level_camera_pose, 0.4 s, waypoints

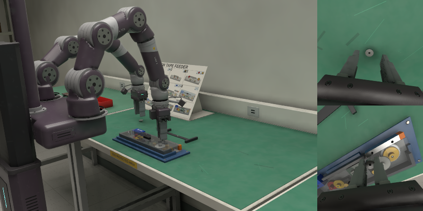R -15 470 1372, -1 100 0, 31 0 -95, 20. L -129 477 1778, -1 100 0, -48 0 88, 50. Base. Camera 527, -2 24 97, 100 6 0
R496618593499600500531500405020 L468619694499600500452500588050 B500500500

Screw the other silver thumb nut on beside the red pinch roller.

R496618593499600500531500405000 L468628695
